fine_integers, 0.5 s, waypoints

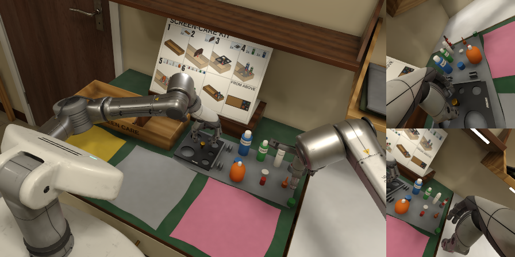R 519 -371 182, 0 0 -100, 99 -17 0, 45, tips 14 20 134, 26 81 135, 6 81 135, -11 43 71. L 664 -59 57, 0 9 -100, -50 86 7, 34, tips 14 -26 135, 26 -75 136, 7 -76 135, -11 -43 71. Base. Camera -114 -281 800, 72 24 -65, 39 -92 9
51852,-37120,18207,-24036,-20213,-61,4518,1357,1999,13391,2568,8141,13530,642,8134,13505,-1066,4342,7143,66425,-5903,5730,-8056,30062,1264,3368,1447,-2591,13453,2594,-7536,13571,663,-7621,13522,-1078,-4325,7124,0,0,0

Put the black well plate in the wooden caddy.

51843,-37110,18214,-24036,-20214,-58,4560,1384,2024,13392,2567,8160,13533,639,8153,13510,-1067,4344,7093,66463,-5681,3592,-7943,30089,1275,3369,1441,-2595,13456,2596,-7528,13573,660,-7629,13518,-1055,-4326,7060,20,-6,0
